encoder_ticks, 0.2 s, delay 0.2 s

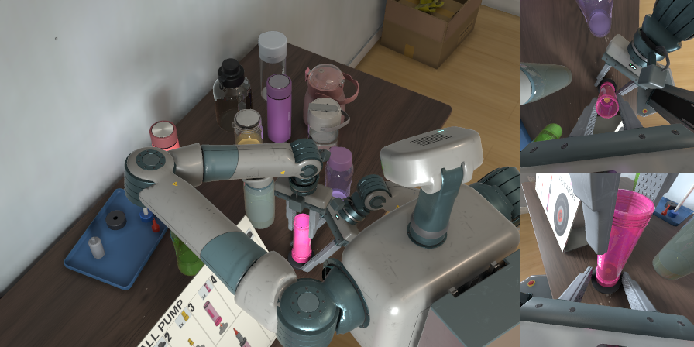R joints 17 31 -45 131 -131 71 -15, 407 12 767, 15 70 -69, 98 -21 0, 70. L joints 95 17 -101 128 -92 79 51, 407 13 890, 0 0 -100, -86 -50 0, 44. Torso joints 667. Base. Camera -386 584 2245, 56 -32 -76, -53 -85 -3
2236,2398,1533,3544,558,2855,1878,70,3127,2246,898,3503,996,2951,2624,44,667,0,0,2048

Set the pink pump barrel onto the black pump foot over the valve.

2234,2397,1531,3539,556,2855,1876,60,3127,2241,891,3501,990,2952,2604,34,669,0,0,2048
